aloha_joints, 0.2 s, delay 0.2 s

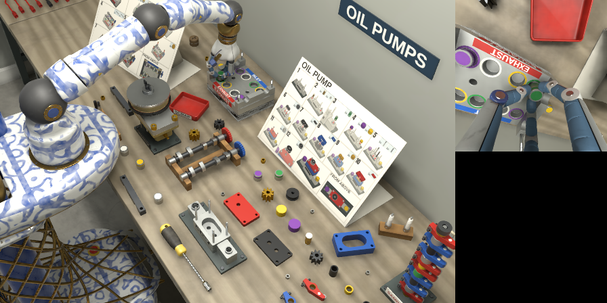R joints -6 69 11 49 -5 65 -78, 666 131 84, -6 9 -99, 1 100 9, 19, tips 0 -9 147, 18 12 148, -19 12 147. Torso joints 582. Base. Camera -84 -1035 1236, 37 56 -74, 84 -55 1
[-0.098, 1.206, 0.188, 0.849, -0.088, 1.141, -1.359, 0.13, 0.000, -0.009, 0.147, 0.018, 0.012, 0.148, -0.019, 0.012, 0.147, 0.582, 0.000, 0.000, 0.000]

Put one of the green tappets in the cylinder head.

[-0.098, 1.221, 0.187, 0.848, -0.089, 1.126, -1.360, 0.04, 0.000, -0.011, 0.146, 0.015, 0.008, 0.145, -0.014, 0.008, 0.146, 0.582, 0.000, 0.000, 0.000]
